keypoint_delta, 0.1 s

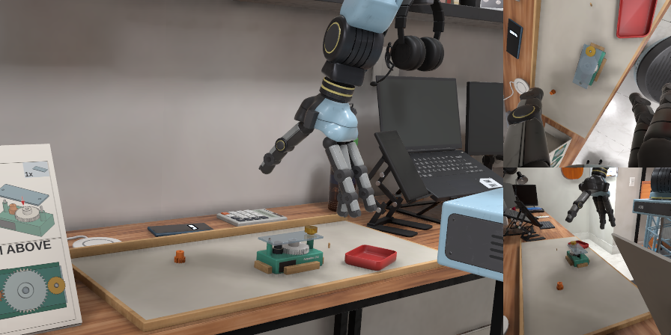R 112 229 1225, -23 96 18, 76 29 -58, 152, tips 0 -93 176, 30 125 156, 0 90 178, -30 125 156. Base. Camera 422, 1 16 99, 100 -5 0

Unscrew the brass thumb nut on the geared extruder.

R503505501509495516494501500t500500500m500500500r500500500 B500500500
